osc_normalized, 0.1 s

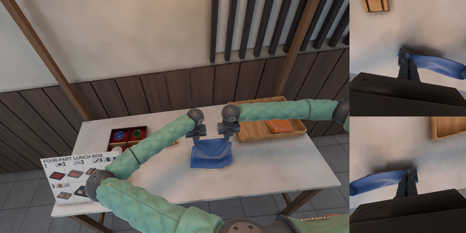R 656 116 976, -1 0 -100, 0 -100 0, 4. L 656 291 978, 0 0 -100, 0 -100 0, 4. Base. Camera 46 353 1878, 67 4 -74, -6 -99 -10

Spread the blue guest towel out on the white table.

[0.047, 0.001, -0.050, 0.000, 0.000, 0.000, 1.00, 0.048, -0.001, -0.050, 0.000, 0.000, 0.000, 1.00, 0.000, 0.000, 0.000]
